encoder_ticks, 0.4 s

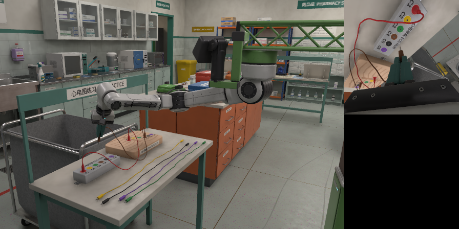R joints 19 73 -78 82 48 -96 105, 1000 117 200, 35 -16 -92, 71 68 15, 5. Torso joints 446. Base. Camera 245 1114 625, 35 -90 -26, -93 -37 1
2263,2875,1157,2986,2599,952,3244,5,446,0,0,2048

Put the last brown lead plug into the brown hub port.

2241,2880,996,2935,2458,1030,3166,0,446,0,0,2048
